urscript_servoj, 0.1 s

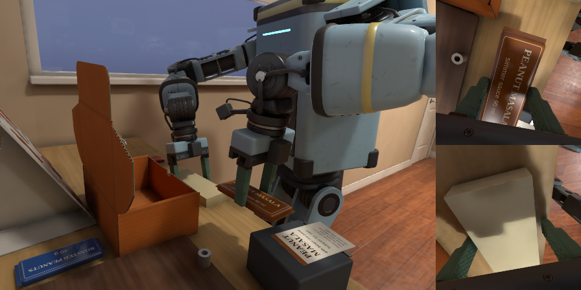R joints 77 12 -100 96 79 -63 147, 320 60 17, -15 27 -95, -88 -47 0, 90. L joints 67 85 -76 140 78 -77 -8, 258 334 123, 4 -8 -100, -89 -46 0, 57. Torso joints 521. Base. Camera 444 745 346, -25 -92 -29, -97 24 7
servoj([1.3400, 0.2132, -1.7464, 1.6784, 1.3822, -1.1081, 2.5570]) # right
rq_move(46) # right
servoj([1.1699, 1.4920, -1.3300, 2.4371, 1.3548, -1.3430, -0.1370]) # left
rq_move(124) # left
set_torso([0.521])
set_base([0.000, 0.000, 0.0000])

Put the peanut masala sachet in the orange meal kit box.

rq_move(104) # right
rq_move(137) # left
